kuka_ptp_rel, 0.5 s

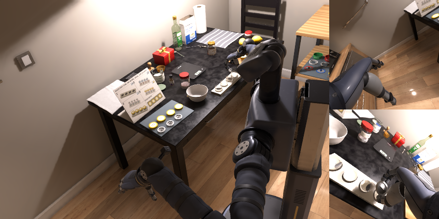R joints -4 58 52 61 59 -77 -37, 343 -782 837, 0 0 -100, 96 -29 0, 43, tips 15 18 125, 24 76 126, 6 76 126, -10 40 64, -21 39 58. L joints 47 99 -31 121 93 -65 19, 431 399 1029, 0 0 -100, -99 17 0, 96, tips 15 12 123, 21 -106 124, 4 -106 125, -13 -107 122, -28 -104 102. Torso joints 619. Base. Camera -2 895 1875, 38 -69 -61, -92 -37 -15

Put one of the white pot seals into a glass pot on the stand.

R: PTP_REL {A1 1.25, A2 1.07, A3 -0.57, A4 -5.91, A5 0.14, A6 2.28, A7 -2.85}
R: GRIP(40.3)
